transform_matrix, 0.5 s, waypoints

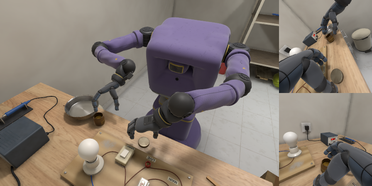R 684 -170 879, 54 35 -76, 65 -76 11, 69, tips 17 -1 106, 26 83 107, 7 83 107. L 716 20 860, -1 -1 -100, -41 91 0, 68, tips 17 2 105, 26 -82 107, 7 -82 107. Camera 1034 158 1329, -70 -35 -62, -47 88 3
right matrix: 0.536 0.645 0.544 0.684 0.555 -0.755 0.349 -0.170 0.636 0.115 -0.763 0.879; gripper: 0.069; thumb: 0.017 -0.001 0.106; index: 0.026 0.083 0.107; middle: 0.007 0.083 0.107
left matrix: -0.911 -0.412 -0.013 0.716 -0.412 0.911 -0.011 0.020 0.016 -0.004 -1.000 0.860; gripper: 0.068; thumb: 0.017 0.002 0.105; index: 0.026 -0.082 0.107; middle: 0.007 -0.082 0.107

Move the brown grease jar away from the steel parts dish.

right matrix: 0.492 0.861 0.130 0.700 0.855 -0.506 0.115 -0.185 0.165 0.055 -0.985 0.887; gripper: 0.070; thumb: 0.017 -0.003 0.105
left matrix: -0.911 -0.412 -0.013 0.716 -0.412 0.911 -0.011 0.020 0.017 -0.004 -1.000 0.860; thumb: 0.017 0.002 0.106
